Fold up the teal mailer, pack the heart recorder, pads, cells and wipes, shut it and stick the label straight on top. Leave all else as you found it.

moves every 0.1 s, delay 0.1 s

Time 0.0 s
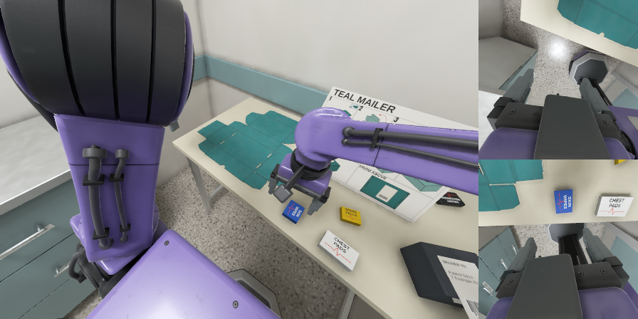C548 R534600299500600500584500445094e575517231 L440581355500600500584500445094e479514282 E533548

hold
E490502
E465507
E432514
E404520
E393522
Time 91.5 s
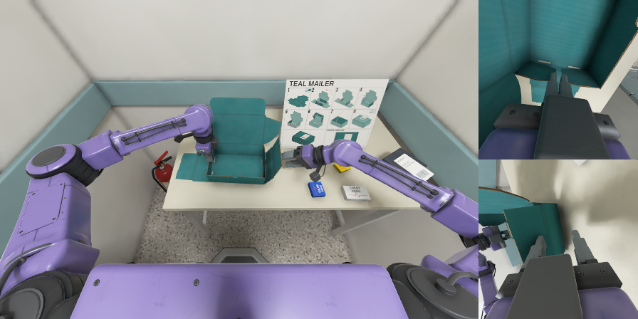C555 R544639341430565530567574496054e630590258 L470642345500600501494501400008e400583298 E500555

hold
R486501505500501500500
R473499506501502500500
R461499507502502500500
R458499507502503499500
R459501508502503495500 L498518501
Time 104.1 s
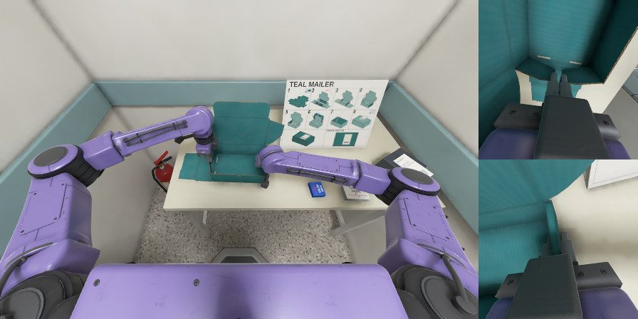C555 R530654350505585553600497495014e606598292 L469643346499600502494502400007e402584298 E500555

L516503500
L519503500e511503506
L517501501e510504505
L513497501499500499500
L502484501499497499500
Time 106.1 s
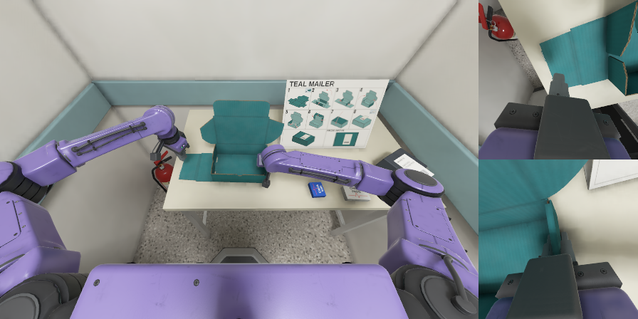C555 R530654350502585553600500496014e606598290 L441642346503600507589501455000e382579281 E500555

L476529503501470499500
L479524503501475500500
L487516502501484500500
hold
hold
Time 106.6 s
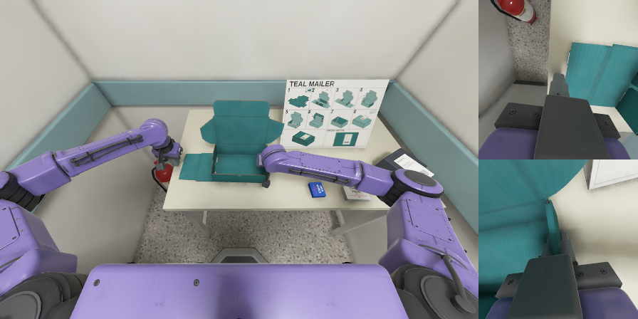C555 R530654350502585553600500496014e606598290 L431653346500599510600500494000e380581278 E500555

hold
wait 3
L501502503
hold
hold
hold
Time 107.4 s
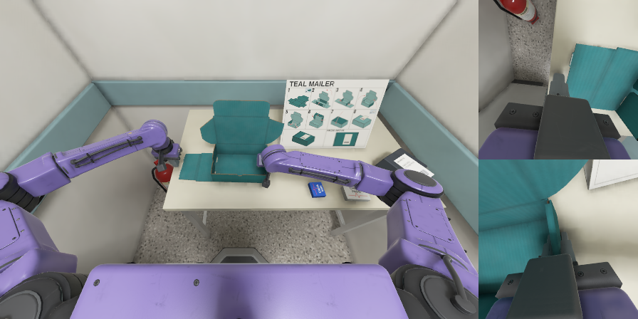C555 R530654350502585553600500496014e606598290 L431654346500599511600500496000e379581277 E500555

L502509503499499500500
L505515503
L507515502e505508506
L508509502
L508503502
L510503502
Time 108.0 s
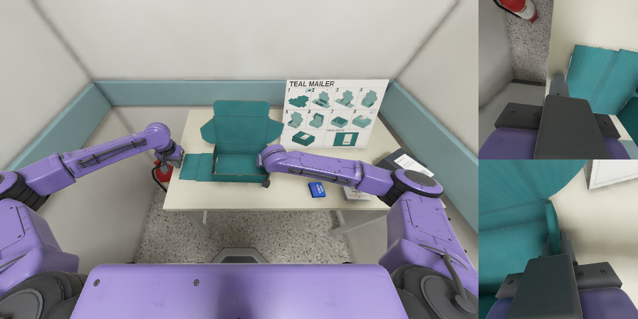C555 R530654350502585553600500496014e606598290 L432657347500599510600501497000e381582279 E500555

L509499502
L507495502500500498500
L505490502500500496500
L505486502500500492500
L506485502499500486500
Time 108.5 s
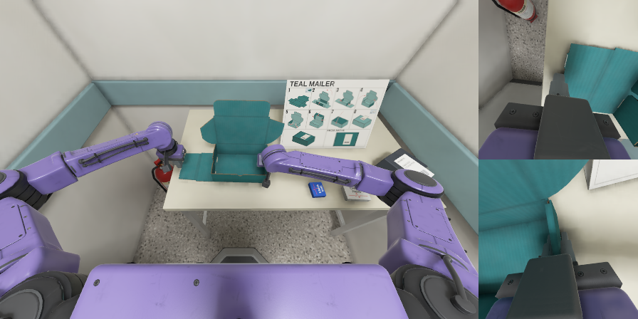C555 R531654350503585553600499496014e607598290 L434655346500599510600500497000e381582279 E500555

L507486502499500481500
L507488502500499477500
L507491502502499475500
L507494502502499475500
L507495502502499475500
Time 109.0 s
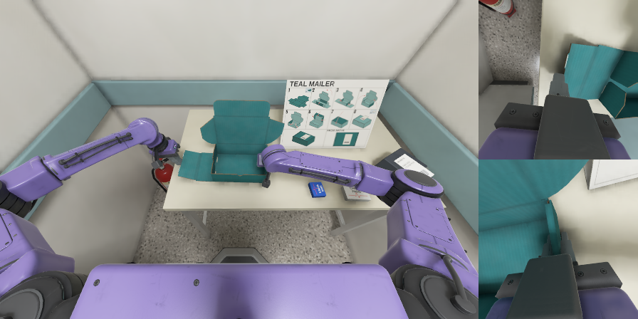C555 R531654350502585553600499496014e607598290 L435650346525596510597476498000e377582273 E500555

L508496502502498475500
L509497502502498474500
L511498502502498474500
L512499502502498475500e496513487
L512496503502497475500e497513489
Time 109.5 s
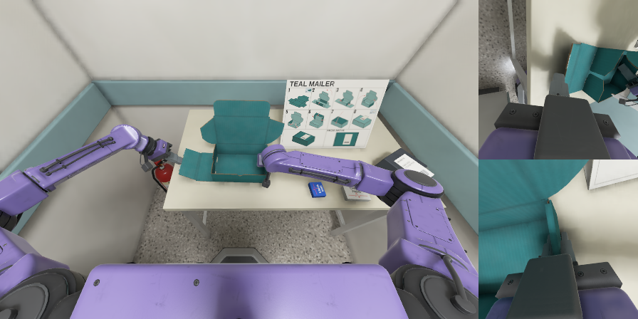C555 R531654350502585553600499496014e607598290 L438648346556582514583444498000e373584265 E500555

L512494503501497476500e498510492
L513489502501498480500e498505493
L513487502501498485500
L514487502
L515489502501499496500
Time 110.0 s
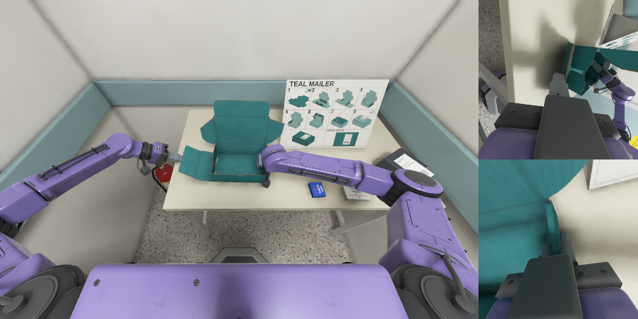C555 R530654350502585553600499496014e606598290 L443645346578560517562421499000e372587262 E500555

L517495502501499500500
L519501502501498502500
L518506501501499503500
L515508502501499505518
L512506501501499507500
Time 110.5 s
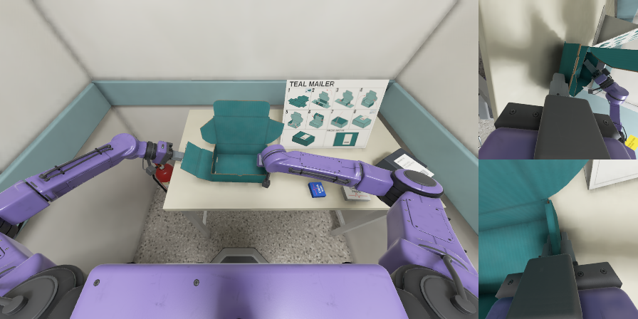C555 R530654350502585553600499496014e606598290 L449642346578559520560420498000e372587263 E500555

L512500502501498508540
L514492504501498506500
L516487506501498503500
L512488506
L507493505
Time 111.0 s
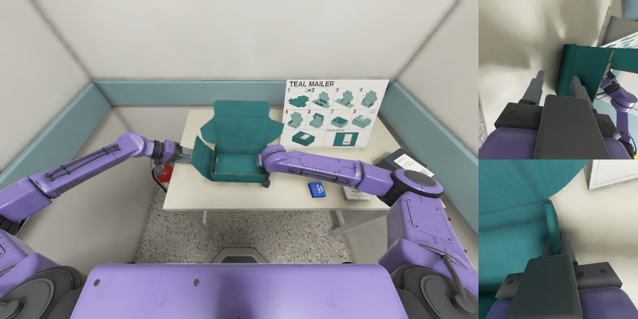C555 R530654350502585553600500496014e606598290 L454641347573565523567426498054e373586265 E500555

hold
hold
hold
L514500503501499500500
L527499503501498500500
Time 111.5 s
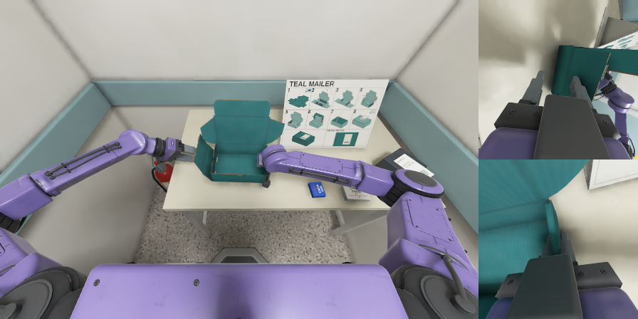C555 R530654350502585553600500496014e606598290 L456639347573565524567426498054e373585265 E500555

L539498503502498500500
L543499503502498501500e510503519
L543501503503497505500e512501522
L539503504504496509500e514496525
L533506503504497515500e517493528
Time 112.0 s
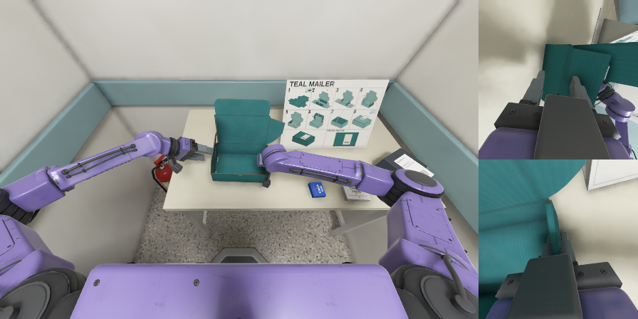C555 R531654350502585553600500496014e607598290 L469638348570566529569427499052e376586271 E500555

L528510503503498520500
R499510502 L515511506504498524500
L505512506504497525496
R498510502 L500512507505497525500
L498513508506497525496
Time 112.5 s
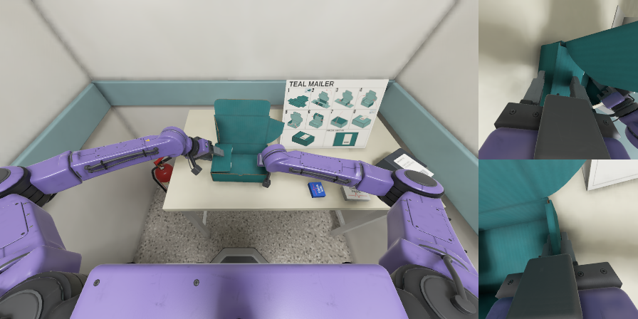C555 R531654350503585553600499496014e606598290 L477641349548580535586449497050e382582282 E500555

L497515509507497524500
L496517509509497524493e523497522
L495519509510497523500e524502521
L493521509510498522493
L493521509509498520500
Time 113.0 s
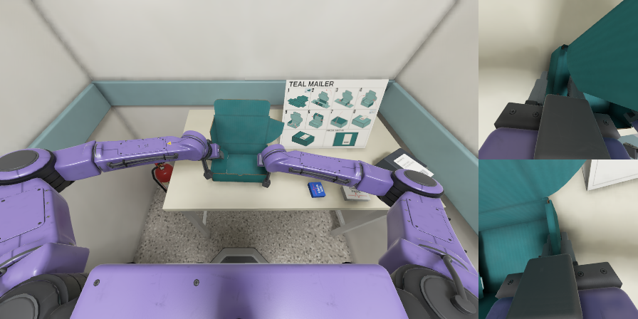C555 R530654350503585553600499496014e606598290 L476647351518587546598481497034e391579291 E500555

L492519508508499517493
L493515506506500512500
L490513504
L486511504500499504500
R499510502502500500500 L483510503499499504500
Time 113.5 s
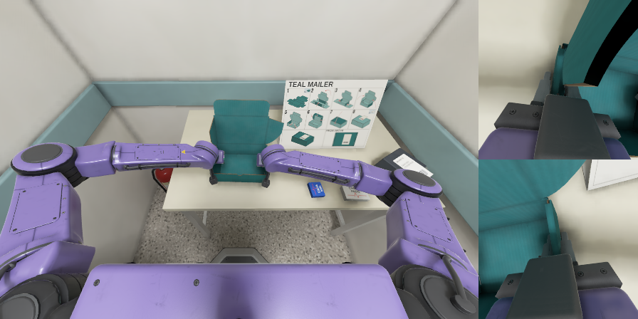C555 R530655351502585553600500496014e605598291 L475651353503583555600498496030e397580296 E500555

L482509504498499505500
L482508504499499506507
L482507504499499507500
L483506505499498507500
L485506505499498507500
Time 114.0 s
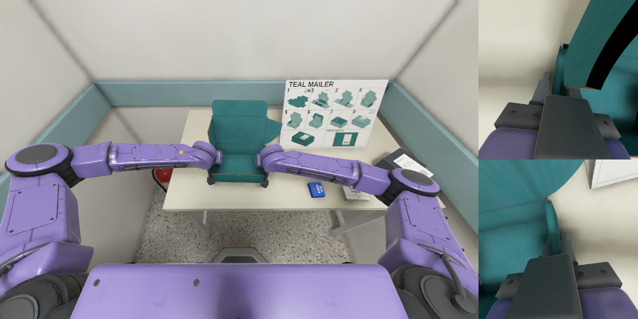C555 R528655350502585552600500496014e604599291 L473651352503584555600499496034e396579295 E500555

L489506505499498507490
L494507505500499506484
L497508505500499505472
R507510503 L498508505
L501509504
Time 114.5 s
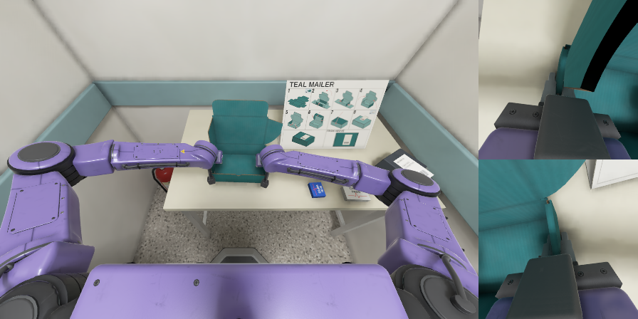C555 R529655350502585553600500496014e606599291 L473650353499584555600503497014e398579296 E500555

L501509504499499503500
hold
R506510503 L501509503
hold
hold
L499512503499498502507
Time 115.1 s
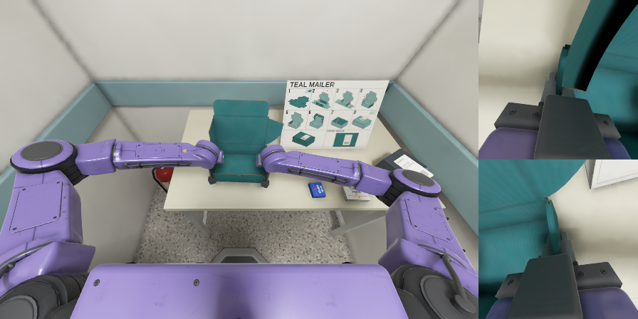C555 R530655350502585553600500496014e606599291 L473650353499584555600504496014e399578297 E500555

L497515503
L497517503
L496518502
R505510504 L496519502
L496520502e501512500
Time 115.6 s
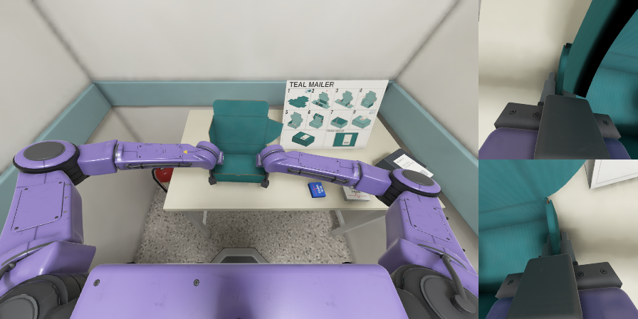C555 R530655350502585553600500496014e606599291 L473652353498584555600504497016e400579297 E500555

L496518502e503512501
L496518502e502508501
Le502506501
L496516502500499502500
hold
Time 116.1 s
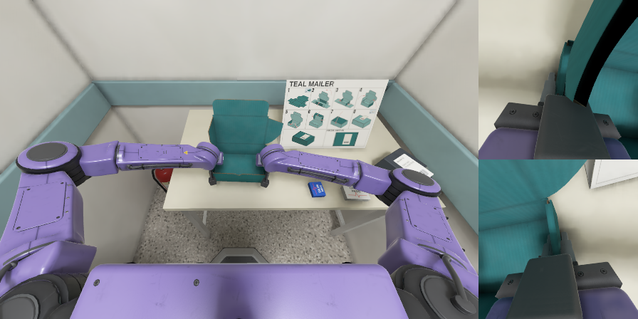C555 R529654351502585553600500496014e606598291 L472654354498584554600504497015e399580297 E500555

hold
hold
R502507506502499498500 L497510502500499500500
R499503508502498497514 L497504502500499499513
R498500509502498498500 L498500502501499497500
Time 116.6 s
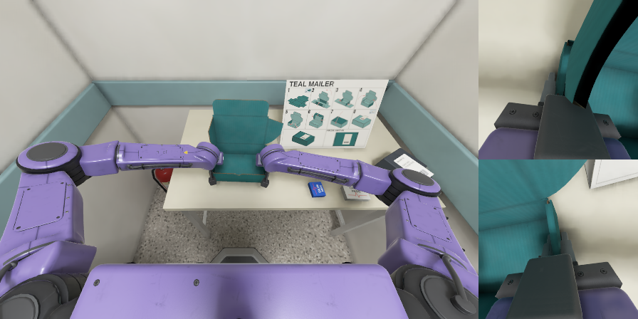C555 R529654351502585553600500496014e605598291 L472654353498584554600504497015e399580297 E500555

R497495507502498501500 L500495502501499496500
R497485497501499502500 L500484496500500496500
R498472488499500502500e505492498 L500471487498500498500e489488492
R499458478497500501500e508483499 L500456477497500499500
R500450473495499501500e509478499 L498448471495501500500
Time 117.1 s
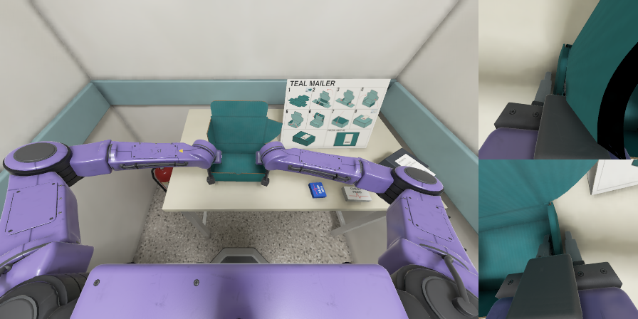C555 R528650349502585553600499498028e606596290 L472649351501585553600500498028e396577293 E500555

R500446473492490500500e512473497 L490443469496503500500
R501447476490481499531e513473494 L480440468496507500500
R504448482488471498500e516477490 L469439467498510500500
R507450487487466497536e513478491 L461438466498513500500
R512450494487462496500e511480492 L455439465499515501500
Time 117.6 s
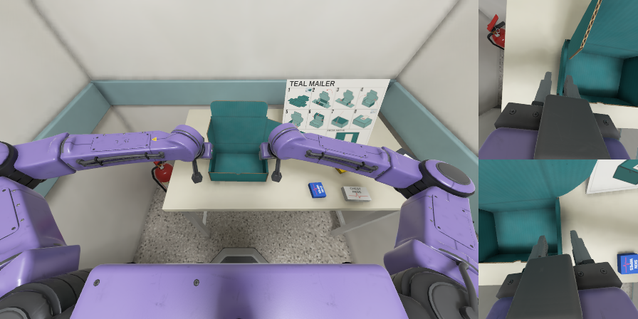C555 R529629340494590543599500514059e611587288 L466626339504587549600499492028e386568284 E500555

R517449500487461494500e507479496 L452441465499516501500
R523447506487460493500e501478501 L450445466500516500500
R528446510488460492500 L451450468500515500500
R532445514489460491500 L456458472500513500500
R536445517490461490500e488472510 L464468477499510500500
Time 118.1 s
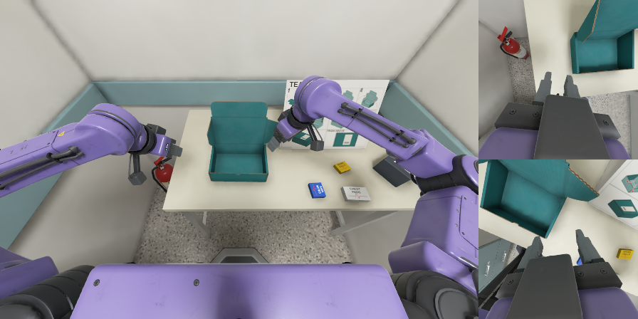C555 R536608340485597520577499564068e613579287 L447603325514587547596500471028e369569255 E500555

R539446520492461489500e484469511 L477481485
R540449521493462488500e483465509 L488491493499503500500
R537456519495466489500e485462505 L496497498
R531465515497472490500e489463500
R520478509499482493500e493474498
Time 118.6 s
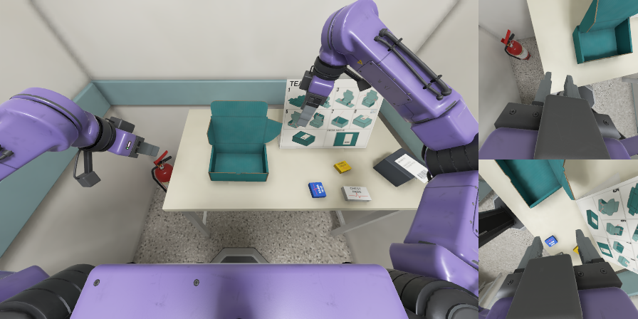C555 R552586347494600501532501595068e608564290 L438594319518588545593500463028e367573243 E500555

hold
hold
R501500501500499500500
hold
hold
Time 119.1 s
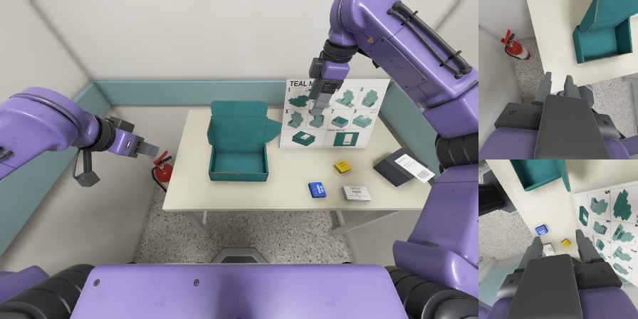C555 R557580350500600500517500599068e606558290 L438594319518588545593500463028e367573243 E500555

hold
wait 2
R500499498 L500499499
R500498497 L499499498
hold
R500499498
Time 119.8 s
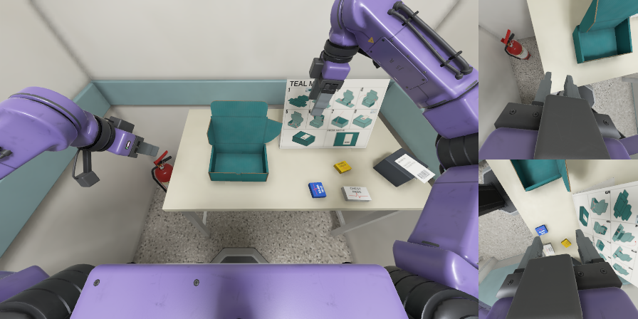C555 R557580349500600500516500599068e606558290 L438593319518588545593500463028e367573243 E500555

hold
L500500500
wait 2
B500500498
B500500492
B501500483
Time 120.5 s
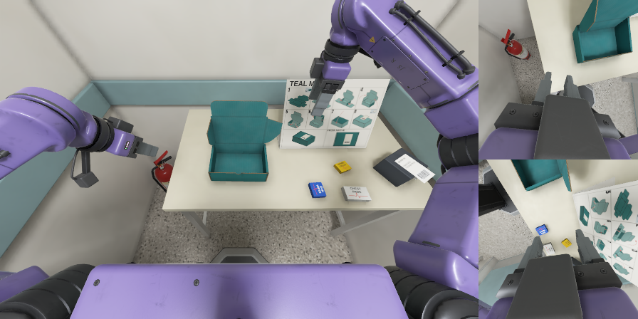C555 R557580349500600500516500599068e606558290 L437593318518588545593500463028e367573243 E500555

B502500473
R502500500 L502500501 B502500463
B502500454
R502500499 B503500447
B504500440
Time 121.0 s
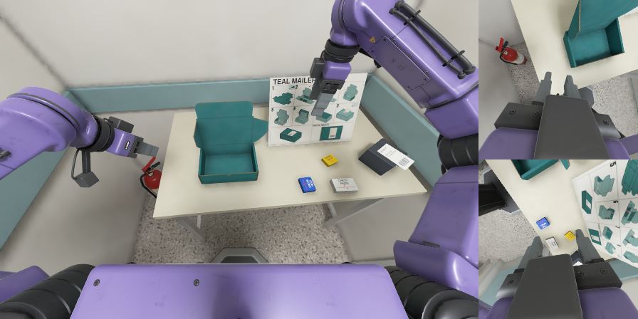C555 R557580349500600500516500599068e606558289 L438593318518588545593500463028e367573243 E500555

L501500500 B504500433
R501500500 B504500427
B504500423
B504500420
B504500417
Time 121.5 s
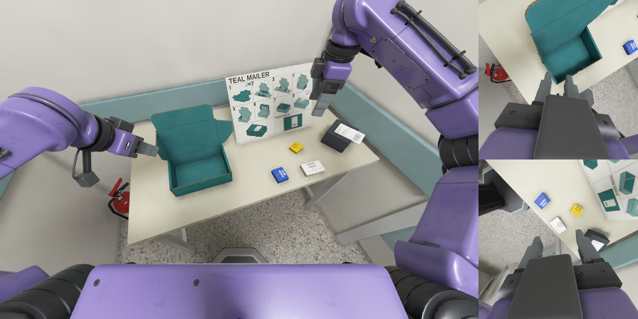C555 R557580349500600500516500599068e607558289 L438593319518588545593500463028e367573243 E500555

B505500416
B505500415
B505500416
B505500418
B504500422
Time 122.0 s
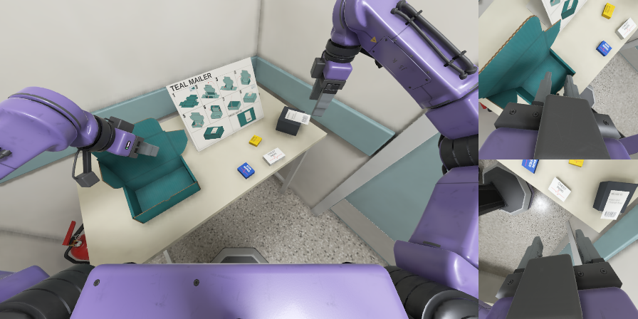C555 R557580349500600500516500599068e607558289 L438593319518588545593500463028e367573243 E500555

B504500426
B504500431
B504500437
B503500445
B503500453
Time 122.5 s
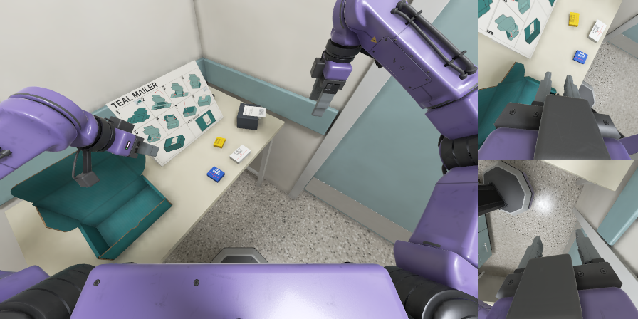C555 R557580349500600500516500599068e606558289 L438593319518588545593500463028e367573243 E500555

B502500462
R499500500 B502500471
L499500499 B501500480
R498500500 B501500490
L498500499 B503500500
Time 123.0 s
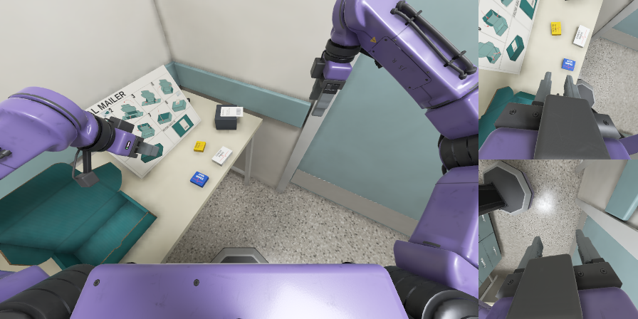C555 R557580349499600500516500599068e606558289 L438593319518588545593500463028e367573243 E500555

R498499500 B510500512
B519500524
B529501536
R498502505 B539502546
B547502555
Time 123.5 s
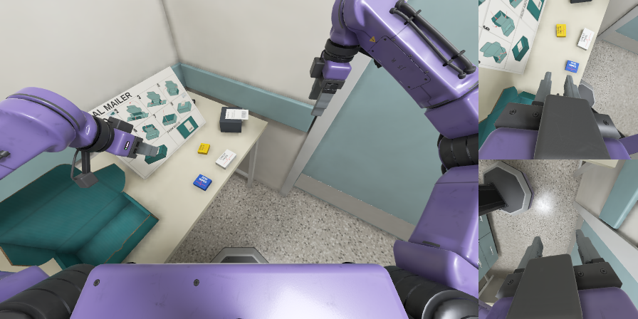C555 R557580349499600500516500599068e606558291 L437593319518587545593500463028e366573244 E500555

L498501501 B554503562
B559504570
R498500501 B563504576
B565505578
B567505580
